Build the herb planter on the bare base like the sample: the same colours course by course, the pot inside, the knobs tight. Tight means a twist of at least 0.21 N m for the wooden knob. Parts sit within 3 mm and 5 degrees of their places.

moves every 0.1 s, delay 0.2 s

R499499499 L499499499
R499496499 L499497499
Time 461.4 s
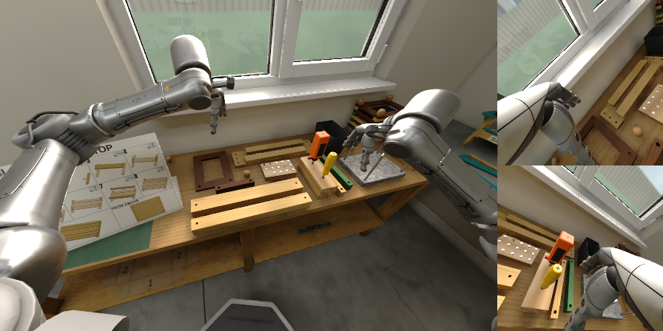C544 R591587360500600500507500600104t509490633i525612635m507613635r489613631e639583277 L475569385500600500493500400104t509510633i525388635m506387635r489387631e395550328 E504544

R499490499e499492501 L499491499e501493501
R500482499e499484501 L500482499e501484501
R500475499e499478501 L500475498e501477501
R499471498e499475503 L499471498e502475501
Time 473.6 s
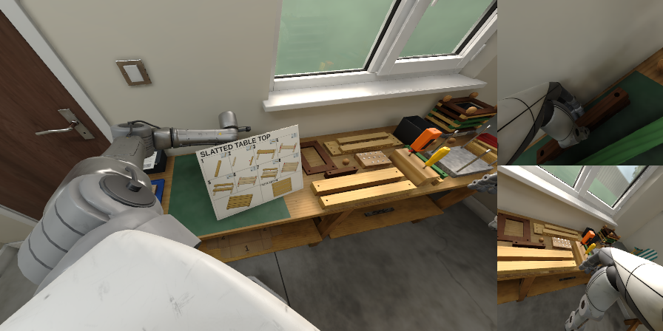C548 R643585301500600500549500587096t510495634i525606636m506608635r489608631e644581204 L480650421503599485517484403018t516466634i524431635m507432635r489433632e411578351 E534549

R505492507501473500500t502510500i500490500m500490500r500490500 L505450491t502474490i498516494m499507497
R505492507501475500500t502510500i500490500m500490500r500489500 L517459483500500501500t502474490
R505492506501478500500t502510500i500489500m500489500r500489500 L529469477501500501500t502473490i499517494e512493509
R504494505500483501500t502511501i500489500m500489500r500489500 L534476474505501502500t502472489i498517494
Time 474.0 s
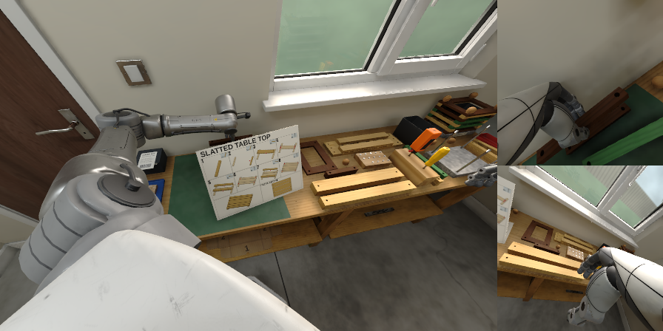C548 R645582304500600499516501599069t512508634i525593636m506594635r489594631e646577204 L481631419503599485517485403019t516466634i524431635m506432635r489434632e408569352 E534549

R503495503500488501500t502510501i500494500m500490500r500494500 L533479475509501502500t502472489
Rt500503500i500495500m500495500r500495500 L525483480510500502500t502472489
Rt500502500i500496500m500497500r500496500 L516488485508500501500t502472489
R499499499501500499500t500503499i500497499 L508493492t502472489
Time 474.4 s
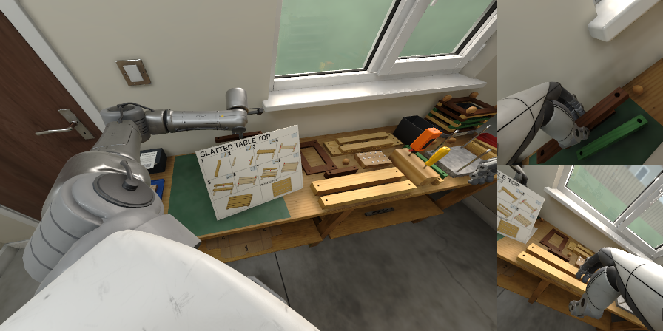C548 R647580307499600499489501599041t514523635i525580636m506579635r489581631e647574207 L494619409501600494517494402019t516466634i525431635m506432635r489434632e413569355 E534549

R499499499t501512498i500494499m500497499 Lt502472489
R499499499500500500500t500501500i500499500m500499500 L500499500500500500500t502472489
Rt500505500i500497500m500498500 Lt502472489
Rt499495501i500502501m500501501 L499499499t502472489r500506497
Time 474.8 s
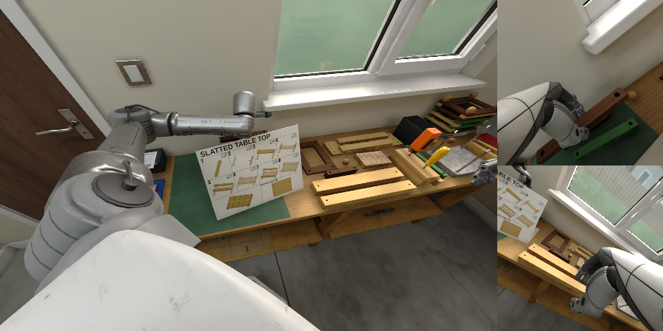C548 R647580307500600500489500599033t515527634i525576635m506576635r489577631e647574207 L497617407500600500517500401019t516466634i524431635m506432635r489434632e415569356 E534549

Ri500502500m500501500 Lt501472489
Lt501472489r500506498
Ri500501500 L499499499t501471489r500505498
R499499498 Lt501471489
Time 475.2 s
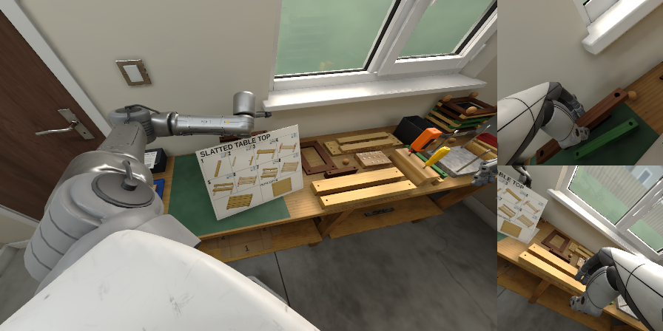C548 R647580307500600500489500599035t514525634i525576635m506576635r489577631e647574207 L497617407500600500517500401019t516467634i524431635m506432635r489434631e415569356 E534549

Lt501471489
L499499499t501472489
Lt501472489
Lt501472489
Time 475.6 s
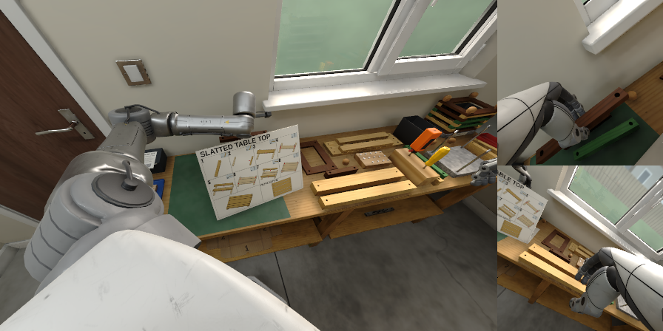C548 R647580307500600500489500599036t514525634i525577635m506577635r489577631e647574207 L497617407500600500517500401019t516466634i524431635m506432635r489434631e415569356 E534549

Lt501472489 B500499502
Lt501471489 B500498506
Lt501471489 B500496513
Lt500472489 B500494520
Lt500472489 B500491528
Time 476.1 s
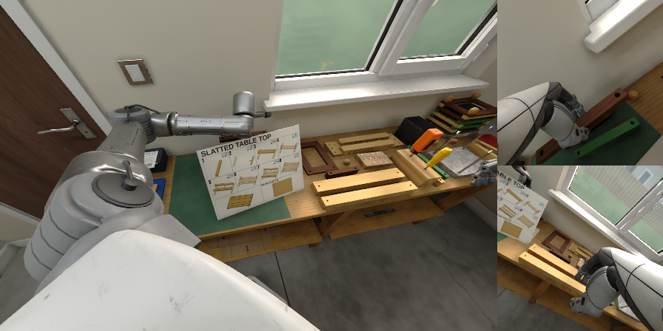C548 R647580307500600500489500599036t514525634i525577635m506577635r489577631e647574206 L497617407500600500517500401019t516466634i524431635m506432635r489434631e415569356 E534549

Lt500472489 B500489534
Lt500472489 B501487541
Lt500472489 B501485548
R500499499 Lt500472489 B501483554
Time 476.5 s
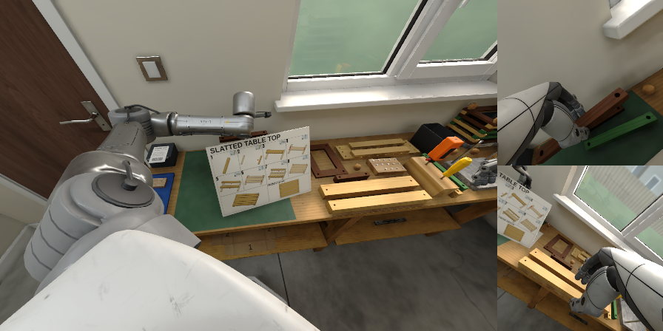C548 R647580307500600500489500599036t514525634i525577635m506577635r489577631e647574207 L497617407500600500517500401019t516467634i524431635m506432635r489434631e415569356 E534549

Lt500472489 B501481560
Lt500472489 B501479564
Lt500472489 B501477570
Lt500472489 B501476574
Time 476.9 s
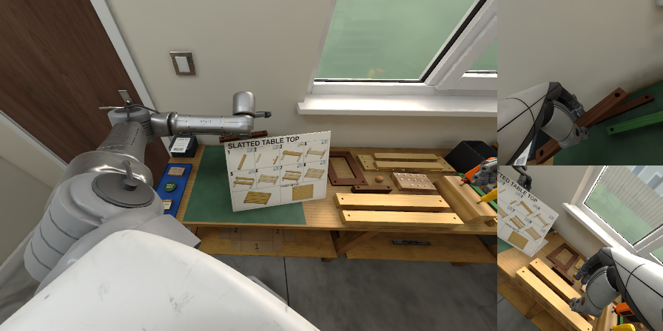C548 R647580307500600500489500599036t514525634i525577635m506577635r489577631e645574204 L497617407500600500517500401019t516467634i524431635m506432635r489434631e417569358 E534549

Lt499472489 B502475578
Lt499472489 B502475581
Lt499472489 B502474584
Lt499472489 B502473587
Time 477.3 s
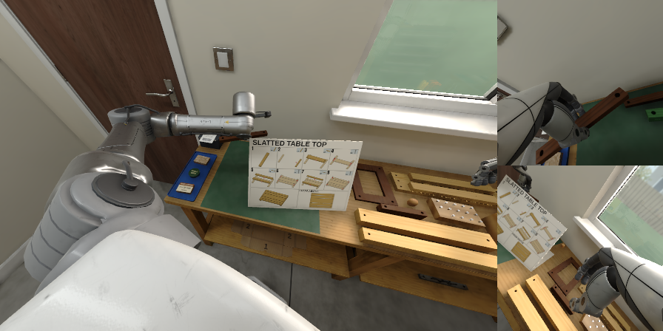C548 R647580307500600500489500599036t514525634i525577635m506577635r489577631e647574207 L497617407500600500517500401019t516467634i524431635m506432635r489434631e415569356 E534549

Lt499472489 B502471589
Lt499472489 B502471590
Lt499472489 B502471590
Lt499472489 B502472590
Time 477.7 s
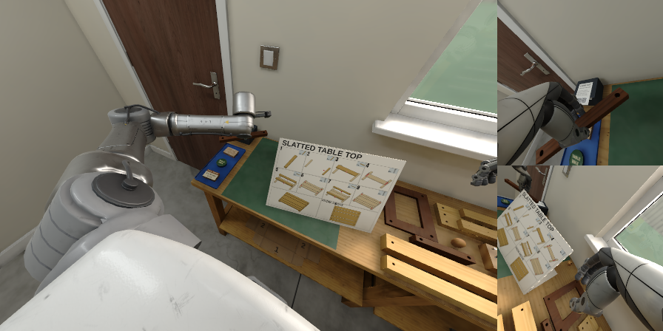C548 R647580307500600500489500599036t514525634i525577635m506577635r489577631e647574207 L497617407500600500517500401019t516467634i524431635m506432635r489434631e415569356 E534549

Lt499472489 B502472590
Lt499472489 B502472589
Lt498472489 B502472586
Lt498472489 B502473584
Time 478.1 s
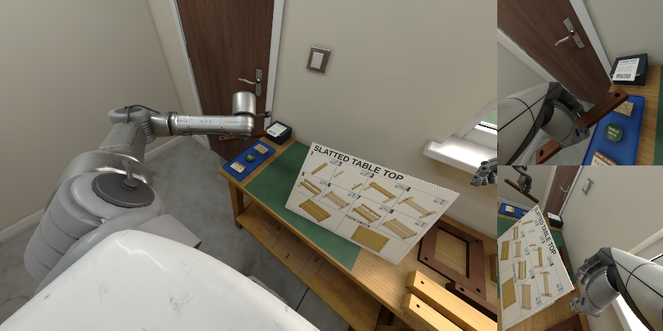C548 R647580307500600500489500599036t514525634i525577635m506577635r489577631e645574203 L497617407500600500517500401019t516467634i524431635m506432635r489434631e418569359 E534549

Lt498472489 B502474582
Lt498472489 B502475578
Lt498472489 B502476575
Lt498472489 B501478570
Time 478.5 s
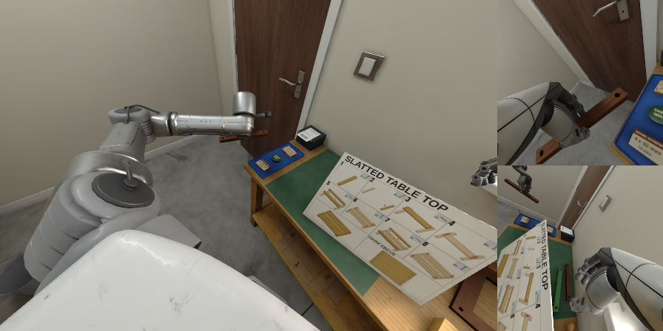C548 R647580307500600500489500599036t514525634i525577635m506577635r489577631e645574204 L497617407500600500517500401019t516467634i524431635m506432635r489434631e417569359 E534549

Lt498472489 B501480565
Lt498472489 B501481559
Lt498472489 B501483554
Lt498472489 B500485548
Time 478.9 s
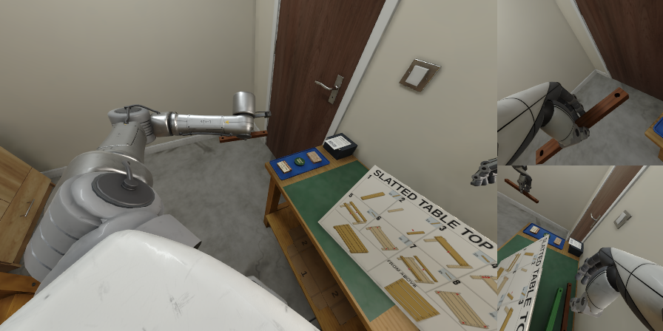C548 R647580307500600500489500599036t514525634i525577635m506577635r489577631e646574204 L497617407500600500517500401019t516467634i524431635m506432635r489434631e416569358 E534549

Lt497472489 B500487541
Lt497472489 B500489534
Lt497472489 B501491528
Lt497472489 B500493520
